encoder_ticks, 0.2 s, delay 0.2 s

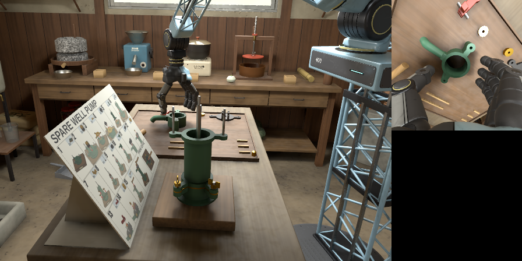R joints -7 63 -48 102 64 48 84, 646 -310 971, -1 0 -100, -93 -36 1, 101, tips 0 -64 176, 30 61 178, 0 61 178, -30 61 178. Torso joints 707. Base. Camera 859 985 1392, -21 -90 -37, -98 21 2
1973,2770,1498,3206,2774,2593,3009,101,0,-64,176,30,61,178,0,61,178,-30,61,178,707,0,0,2048

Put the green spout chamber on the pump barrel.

1973,2773,1501,3206,2779,2587,3013,102,0,-64,176,30,62,178,0,61,178,-30,62,178,707,0,0,2048
